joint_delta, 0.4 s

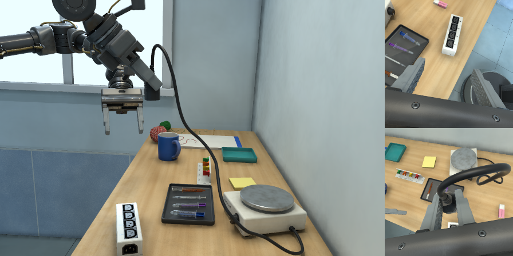R joints 130 19 -109 109 -64 -10 -10, 609 -94 340, 69 14 -71, 20 -98 0, 21. L joints 105 36 -108 100 -34 25 79, 558 76 199, 2 -71 -70, -100 -3 0, 76. Torso joints 677. Base. Camera 515 -749 407, 26 94 -24, 96 -26 4

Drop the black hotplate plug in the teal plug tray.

R498496500495501502497480 L500504500502499496502500 B590506583
